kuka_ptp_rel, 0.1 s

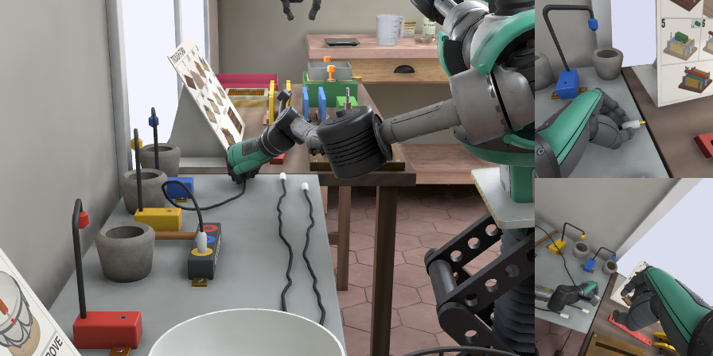R joints 141 74 -91 119 -85 94 -135, 414 -267 1217, 0 0 -100, 100 0 0, 15, tips 15 26 125, 15 69 126, 7 43 74, -10 40 66, -21 39 60. L joints 74 -9 -90 64 24 -50 113, 537 -281 864, 8 -62 -78, -99 -11 -1, 2, tips 17 -33 124, 17 -57 125, 6 -44 70, -9 -40 62, -21 -40 56. Torso joints 248. Base. Camera 321 1241 1343, 10 -95 -30, -99 -11 -1

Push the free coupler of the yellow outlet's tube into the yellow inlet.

R: GRIP(15.1)
L: GRIP(0.0)
L: SET_middle({middle_x 0.0, middle_y -0.1, middle_z -1.7})
L: SET_ring({ring_x -0.9, ring_y 0.1, ring_z -2.7})
L: SET_little({little_x -0.5, little_y -0.1, little_z -1.5})
